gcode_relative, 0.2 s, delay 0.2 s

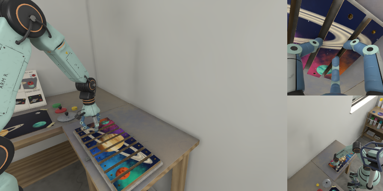R 385 37 32, 0 -1 -100, 43 90 -2, 44, tips 0 -37 147, 23 14 145, -22 14 145. Base. Camera -109 -495 485, 85 38 -37, 41 -91 -1

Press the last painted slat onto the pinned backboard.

G91 G1 X-0.3 Y-0.4 Z3.3 A0.0 B0.0 C0.0 S54.9
M100 (thumb) 0.0 -4.2 0.1
M100 (index) 5.7 3.7 0.4
M100 (middle) -5.2 3.2 0.4
